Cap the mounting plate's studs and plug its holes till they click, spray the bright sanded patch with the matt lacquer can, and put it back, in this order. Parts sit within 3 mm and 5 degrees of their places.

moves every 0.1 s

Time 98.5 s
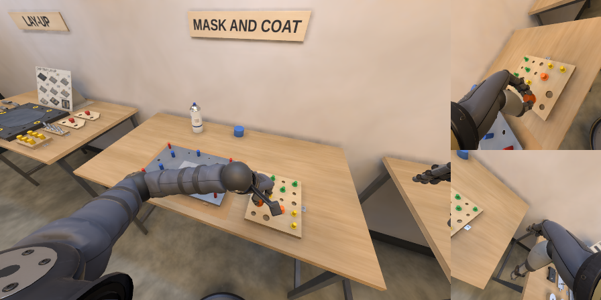C541 R619581293500600500531500595096t515488623i521606624m504606625r487607622l472604602e635554195 L527622318501600500425501434011t515467624i524443625m506439625r490460560l479461555e434600315 E518541

L454500525499486500500
L454501525499485501500m500506498r500499497l500499498
L455501524500484501500
L455500525500483500500
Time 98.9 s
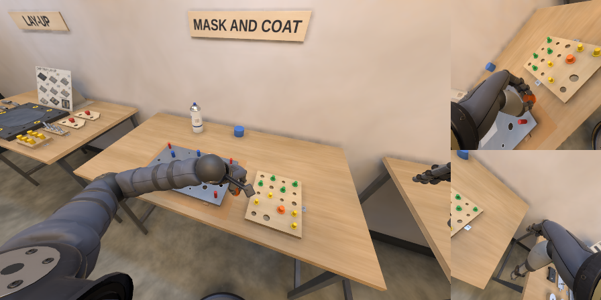C541 R619581293500600500531500595096t515488623i521606624m504606625r487607622l472604602e636554195 L509622327501600500440500420011t515467624i524443625m506439626r490459558l479460553e417597311 E518541

L455500525500483500500r500499499l500499498
L454501525500484501500
L455501525500485501500e466484486
L457501524500487500500i499503499m500507497r499499499
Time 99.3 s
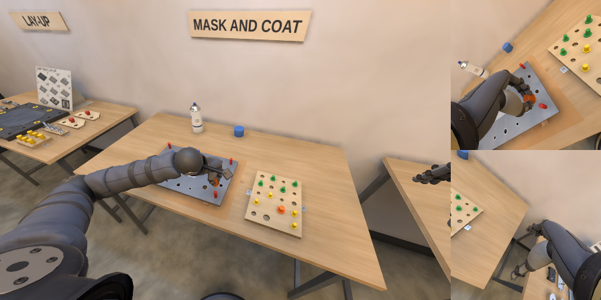C541 R619581293500600500531500595096t515488623i521606624m504606625r487607622l472604602e636554195 L487622340501600500463500407011t515467624i524443625m506439626r490458557l478459551e401592304 E518541

L464505520501490500500
L472511515500493501500
L484519509
L493525504
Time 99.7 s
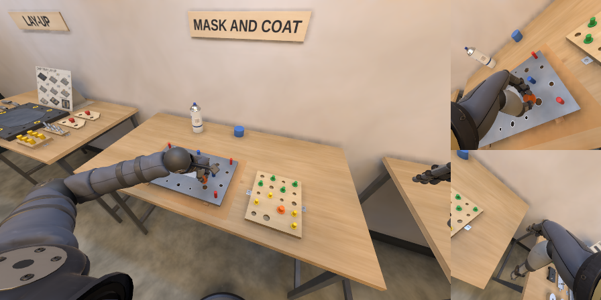C541 R619581293500600500531500595096t515488623i521606624m504606625r487607622l472604602e636554195 L477629345500600499471500404012t515467624i523442625m507439625r490458556l478459551e393588299 E518541

L498523501501500500500
L500516500
L500509499
hold
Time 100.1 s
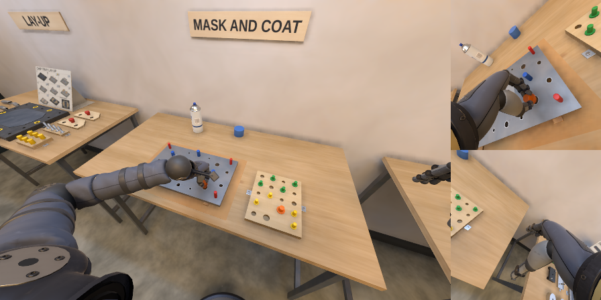C541 R619581293500600500531500595096t515488623i521606624m504606625r487607622l472604602e636554195 L477635345500600500471500404012t515467624i523442625m507439625r490458556l478459551e392591297 E518541

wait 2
L500501500
L501503501
L501505502
L500505501
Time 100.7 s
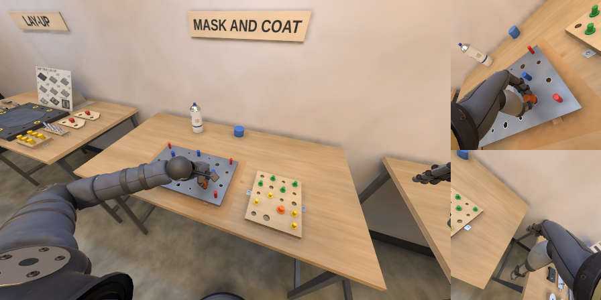C541 R619581293500600500531500595096t515488623i521606624m504606625r487607622l472604602e636554195 L477636346500600500471500404012t515467624i523442625m507439625r490458556l478459551e393591297 E518541

L500505500
L500506500
L500506500
L500505500
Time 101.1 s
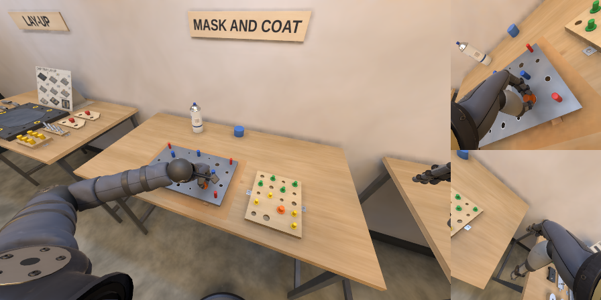C541 R619581293500600500531500595096t515488623i521606624m504606625r487607622l472604602e636554195 L477638346500600500471500404012t515467624i523442625m507439625r490458556l478459551e393592296 E518541

hold
hold
hold
Li500503499m499508496r500499500
